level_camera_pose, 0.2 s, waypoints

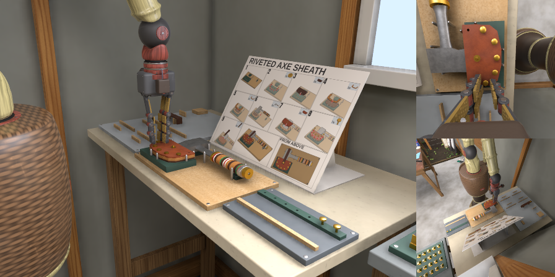R -139 318 983, -1 100 0, -83 -1 -56, 20. Base. Camera 371, 0 32 95, 100 0 0
R465580496499600500417499444020 B500500500

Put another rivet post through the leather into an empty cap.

R466579496499600500417499444020
